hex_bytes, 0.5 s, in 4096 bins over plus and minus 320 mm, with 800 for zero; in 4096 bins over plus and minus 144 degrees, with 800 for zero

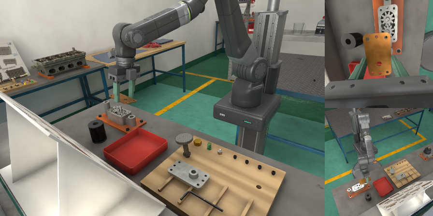R -167 319 721, -17 98 -8, 64 17 75, 57. Base. Camera 465, -3 46 89, 100 7 0

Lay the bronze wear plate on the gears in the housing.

99B8888E87837C67FE8EB800800800
